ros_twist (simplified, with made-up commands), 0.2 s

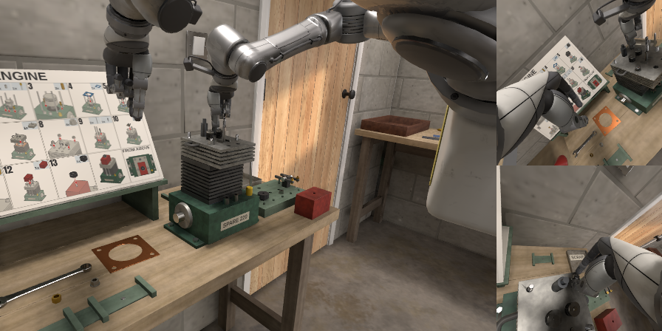R 697 -71 255, 1 2 -100, 76 -65 -1, 5, tips 16 35 134, 17 65 134, 7 48 69, -11 45 62. L 594 215 332, 0 0 -100, -96 26 0, 11, tips 15 -31 134, 17 -70 135, 7 -47 80, -11 -43 71. Base. Camera 42 512 422, 64 -71 -29, -73 -68 6

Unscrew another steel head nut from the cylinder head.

right_twist: {linear: {x: -0.002, y: 0.004, z: 0.002}, angular: {x: 0.01, y: 0.02, z: -0.43}}
right_gripper: {position: 0.006}
right_thumb: {thumb_x: -0.001, thumb_y: -0.008, thumb_z: 0.001}
right_index: {index_x: 0.000, index_y: -0.007, index_z: 0.003}
right_middle: {middle_x: -0.002, middle_y: -0.003, middle_z: 0.030}
right_ring: {ring_x: 0.000, ring_y: -0.005, ring_z: 0.025}
left_twist: {linear: {x: 0.001, y: 0.002, z: -0.001}, angular: {x: 0.00, y: 0.00, z: 0.00}}
left_gripper: {position: 0.010}
left_thumb: {thumb_x: 0.000, thumb_y: 0.000, thumb_z: 0.000}
left_index: {index_x: 0.000, index_y: 0.000, index_z: 0.000}
left_middle: {middle_x: 0.000, middle_y: 0.000, middle_z: 0.000}
left_ring: {ring_x: 0.000, ring_y: 0.000, ring_z: 0.000}
cmd_vel: {linear: {x: 0.000, y: 0.000}, angular: {z: 0.00}}
